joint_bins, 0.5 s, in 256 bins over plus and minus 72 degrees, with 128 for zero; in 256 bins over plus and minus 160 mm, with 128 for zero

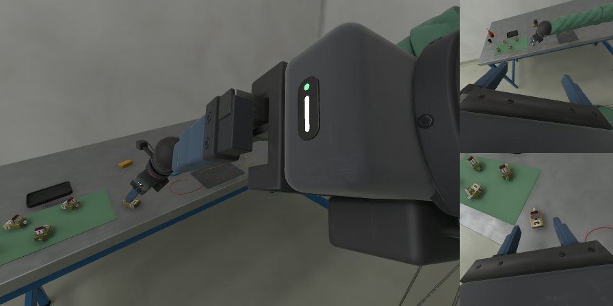R joints 49 36 -59 91 -164 74 68, 949 -247 62, 67 -23 -71, -32 -95 0, 66. L joints 21 24 0 140 63 -92 151, 609 168 372, 53 -69 -49, -85 -39 -36, 110. Torso joints 793. Camera 619 333 463, 7 -90 -43, -100 -5 -5

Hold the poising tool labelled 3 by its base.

130 125 124 117 128 119 128 153 128 128 128 128 128 128 128 255 128
